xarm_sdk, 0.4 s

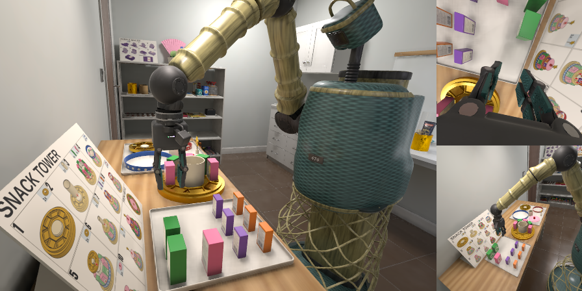R 766 -66 142, -1 0 -100, 95 -31 -1, 41. Camera 1007 442 400, -58 -76 -29, -80 60 5
arm.set_servo_cartesian([765.9, -66.5, 142.2, -179.6, 0.2, 71.9])
arm.set_gripper_position(310)

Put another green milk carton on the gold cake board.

arm.set_servo_cartesian([803.9, 16.2, 135.8, -180.1, 0.2, 72.0])
arm.set_gripper_position(333)
